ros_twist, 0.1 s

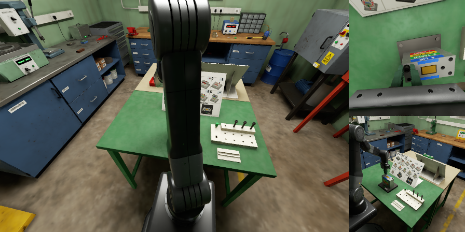R 465 113 1007, -1 -1 -100, -8 -100 1, 15. Base. Camera -89 16 1538, 70 13 -70, 18 -98 0

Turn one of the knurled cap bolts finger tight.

twist: {linear: {x: 0.000, y: 0.000, z: 0.000}, angular: {x: 0.00, y: -0.03, z: -2.18}}
gripper: {position: 0.012}
cmd_vel: {linear: {x: 0.000, y: 0.000}, angular: {z: 0.00}}
